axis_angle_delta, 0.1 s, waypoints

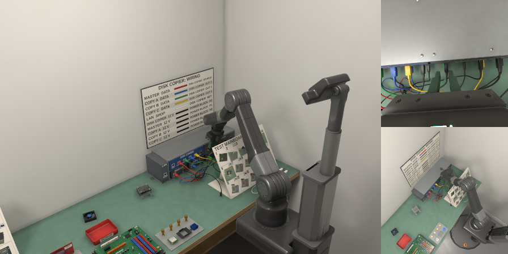R 692 -219 130, 33 0 -94, 0 -100 0, 20. Base. Camera -664 1061 1189, 69 -57 -44, -65 -76 -4

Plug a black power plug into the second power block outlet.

position: -2.1 8.6 1.4; rotation: -0.25 -0.68 -0.69 0.4; gripper: 2.4
base: 0.1 0.0 0.0
